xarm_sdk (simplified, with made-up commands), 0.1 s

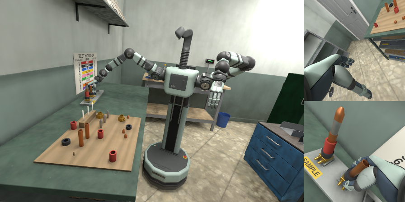R 408 -676 68, 21 16 -97, 61 -79 0, 42, tips 13 12 105, 20 67 105, 6 67 105, -8 33 52. L 504 266 242, 0 0 -100, -100 0 0, 81, tips 13 10 103, 18 -89 104, 3 -89 105, -11 -90 102. Base. Camera 1244 234 455, -87 -35 -34, -41 91 11
right.set_servo_cartesian([407.6, -675.5, 67.7, 179.8, -15.2, 37.9])
right.set_gripper_position(443)
right.move_thumb(12.9, 12.3, 104.8)
right.move_index(19.6, 67.2, 105.5)
right.move_middle(5.7, 66.7, 105.1)
right.move_ring(-7.8, 33.5, 52.4)
left.set_servo_cartesian([503.7, 266.0, 242.3, 179.9, 0.0, -90.0])
left.set_gripper_position(850)
left.move_thumb(12.6, 10.3, 103.3)
left.move_index(17.7, -89.0, 104.3)
left.move_middle(3.4, -89.5, 105.3)
left.move_ring(-10.6, -90.1, 102.1)
base.move(0.0, 0.0, 0.0)

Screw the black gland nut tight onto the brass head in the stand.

right.set_servo_cartesian([408.3, -675.2, 66.4, 179.9, -15.2, 63.9])
right.set_gripper_position(435)
right.move_thumb(12.7, 12.1, 104.8)
right.move_index(19.7, 65.8, 105.7)
right.move_middle(5.7, 66.8, 104.9)
right.move_ring(-8.8, 33.7, 54.9)
left.set_servo_cartesian([504.1, 265.8, 242.2, 179.9, 0.0, -90.0])
base.move(0.1, 0.0, 0.0)
